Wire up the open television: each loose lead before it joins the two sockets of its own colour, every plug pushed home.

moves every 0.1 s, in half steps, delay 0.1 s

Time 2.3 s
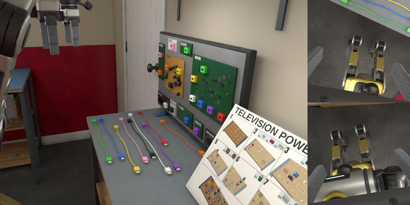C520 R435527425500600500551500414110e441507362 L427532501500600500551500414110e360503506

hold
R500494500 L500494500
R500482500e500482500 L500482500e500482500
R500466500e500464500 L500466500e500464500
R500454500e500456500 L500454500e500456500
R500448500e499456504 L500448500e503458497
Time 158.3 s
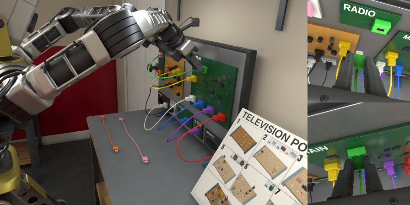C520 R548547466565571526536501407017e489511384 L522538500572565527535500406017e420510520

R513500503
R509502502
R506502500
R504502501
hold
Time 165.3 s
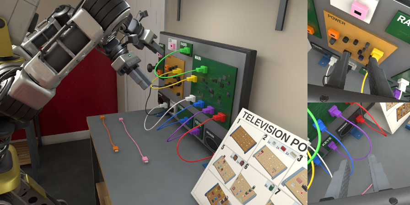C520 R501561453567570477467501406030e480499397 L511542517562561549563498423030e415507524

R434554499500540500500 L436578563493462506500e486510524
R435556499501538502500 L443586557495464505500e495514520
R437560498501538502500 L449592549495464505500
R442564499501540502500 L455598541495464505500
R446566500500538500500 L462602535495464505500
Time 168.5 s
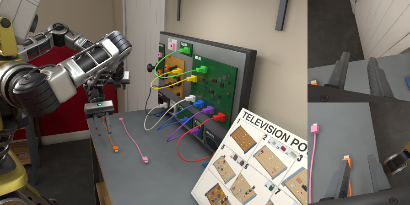C520 R461613468529571436409500459030e476528458 L465593556500571571600500500030e402526536

hold
R525526510 L525526510
R546550519e526552497 L546550517
R543546515e528554495 L543548515
R525526508e514528496 L525526508
R507508504500500500500 L509508502
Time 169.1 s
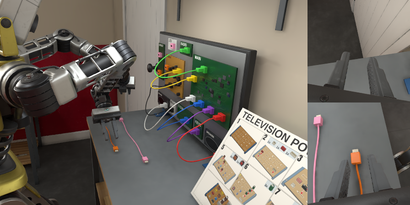C520 R468621470529571435409500459030e480536458 L472601559499571571600501500030e408533534

R502502501
hold
hold
R505516488
R510530477502502499500e520520489
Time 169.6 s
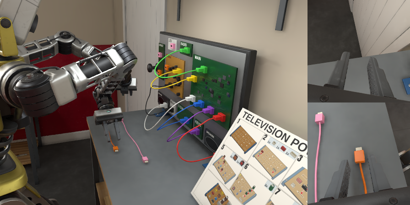C520 R469622471529571435409500459030e480537458 L473602559500571571600501500030e409534533

R510530477e523526486
R507520486e519522487
R502512493
hold
hold
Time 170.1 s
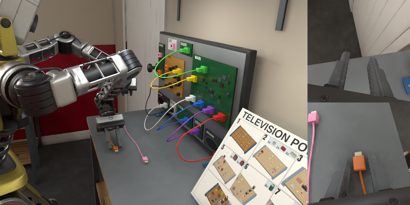C520 R471628466528571436408500460030e484542455 L473602559500571571600500500030e409534533

R500500500500500500470
hold
hold
hold
R500498500
R501492502500498500500 L495504497
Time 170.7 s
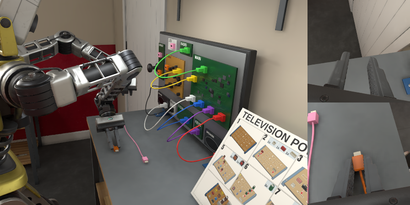C520 R471628466529571436408500460017e484542455 L473602559500571571600500500030e409534533

R499482502 L490508494
R499476504500492500500 L485510490
R500472506500482500500 L479514485
R500476506500472500500 L474516482
R500484506500468500500 L473516482
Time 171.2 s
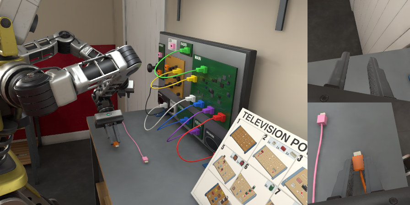C520 R471622467535571439413500451017e484539455 L470605556500571571600500499030e407534534

R500488506500464500500 L474516482
R500488506500462500500 L476518480
R500488508500462500500 L474518480
R500488508500462500500 L474518482
R500488508500462500500 L474518482
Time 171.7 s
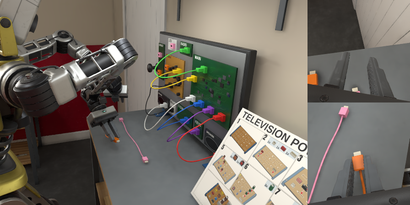C520 R471619469553571454435500424017e481533456 L462609551500571571600500499030e405534536

R498488509500462500500 L474518480
R496490509500462500500 L472518481
R496490509500460500500 L473518482
R494492510500460500500 L474518482
R494494510500462500500 L476518480
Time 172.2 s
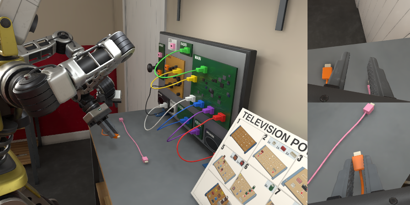C520 R470616472566571477467501406017e478528456 L455614546500571571600500499030e404534537

R494498510500462500500 L474518480
R494504510500462500500 L473518482
R494508510500462500500e488490503 L474518482
R496510509500462500500e490490503 L474518482
R496512509500462500500e492494502 L476516481
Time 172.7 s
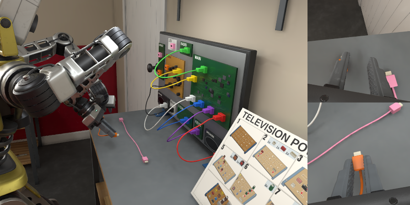C520 R468617474570571502502500400017e476525457 L448619541500571571600500499030e404536538

R498514507500462500500 L479514483
R497512505500466500500 L484512488
R497508505500472500500 L490506494
R499506504500482500500 L497502497
R501504502500492500500
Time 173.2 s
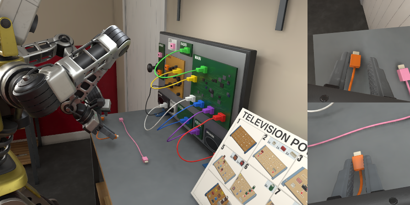C520 R468620476567571523532500405017e475524457 L444622538500571571600500500030e404538538

hold
hold
hold
L498518501499502498500
L496534501
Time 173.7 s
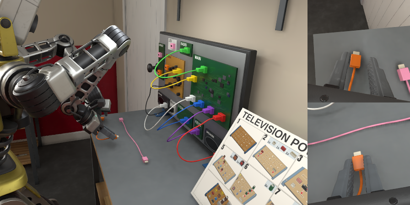C520 R468620476566571524534500406017e475524457 L444622537500571571600500499030e404538538

L495532505
R500500500500498500500 L498520507e496520507
Le490518511
L501504502
hold
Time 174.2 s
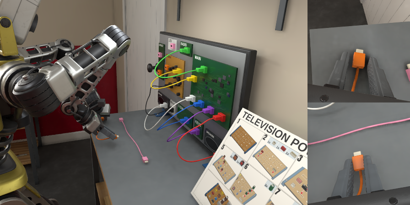C520 R468620476566571525535500406017e475524457 L443628539501571571600499499030e404543540

hold
L500500500500502500470
hold
hold
hold
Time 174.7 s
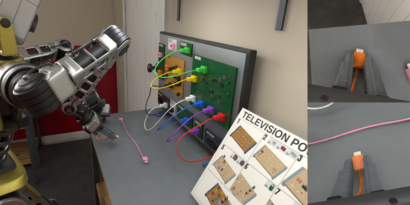C520 R468620476566571525535500406017e475524457 L444628539502571571600500498017e403544540

L500498500
L500490500
R502498501 L504480499500502500500
R509488510 L517466502500508500500
R521474523 L531456508500516500500
R537456538 L546450517500526500500
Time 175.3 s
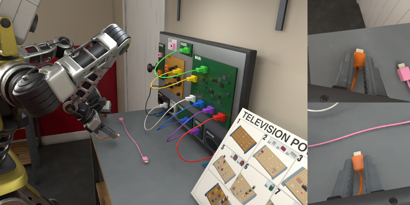C520 R469618478566571525535500406017e475523456 L446623539505571571600500494017e403541540

R549442551 L560448523500534500500
R557432559 L567448526500538500500
R560428561 L569448527500538500500
R560428561 L569448527500538500500
R560428563 L569446525499538498500
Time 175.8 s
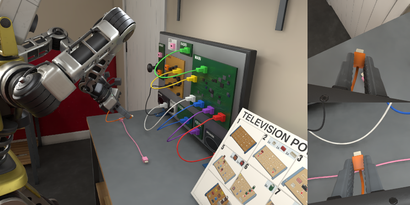C520 R483602492566571525535500406017e480511443 L463609545527571565593500462017e398531541

R559428565e515490469 L569448525499540498500
R560428563e520502476 L569448525500540500500
R560428561e515504486 L569448525500538500500
R562428562e503500497 L568448523500538500500
R560428563 L566448524500540500500
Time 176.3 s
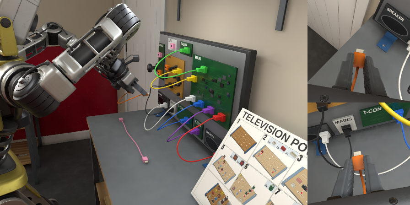C520 R500582509566571524535500406017e484508436 L481595552548571551573500432017e392525542

R558430561 L566448524500540500500
R549440553 L566446522501538498500
R540452541 L565448520501538498500
R523470525 L557454518500534500500
R511486511 L543466515500528500500
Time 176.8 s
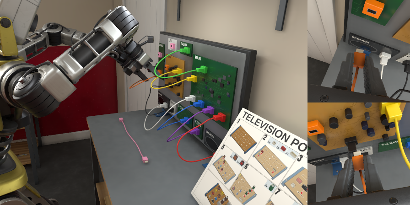C520 R513566523566571525535500406017e483510439 L499580558563571531545499411017e393526542

L527480507502518499500
L514490505502508499500
hold
R500500500
hold
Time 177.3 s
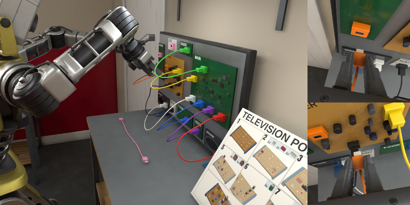C520 R514565524566571525535500406017e483510440 L504576560566571524535499406017e396529541

hold
L509492510502500493500
L517484518507502486500
L519486518507502488500
L516492512504500493500
L514496507
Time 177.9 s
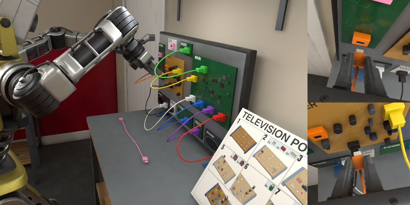C520 R514565524566571525535500406017e483510440 L507574563571565526534500406017e397530542

L512498505
L511500503499500498500
L511500503
L513500503
L518500506
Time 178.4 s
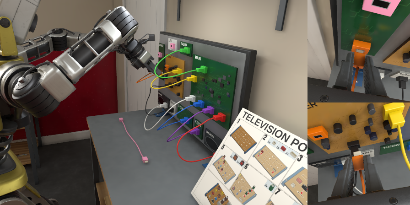C520 R513565524566571525535500406017e483510440 L509574564572564526535500406017e399532541

L522500506
L520500507
hold
L511500503
L507500502
